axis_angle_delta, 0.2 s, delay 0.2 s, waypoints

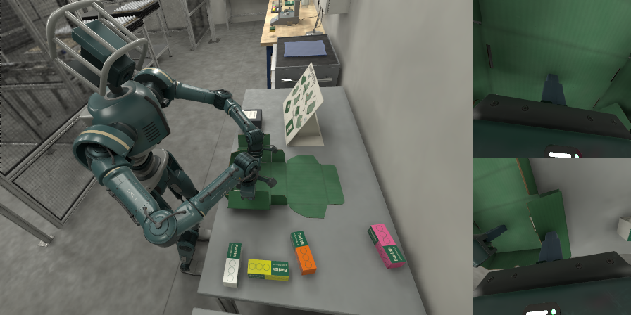R 488 -171 984, 0 13 -99, -1 -99 -13, 0. L 498 8 895, 0 -17 -98, -2 -98 17, 0. Base. Camera 571 -685 1701, -16 70 -69, 99 11 -11

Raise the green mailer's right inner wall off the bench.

right position: 0.3 4.3 0.1; rotation: -0.98 0.18 -0.03 2.2
left position: -0.1 0.0 -1.2; rotation: 0.01 0.99 0.13 0.3
base: 0.0 0.0 0.0
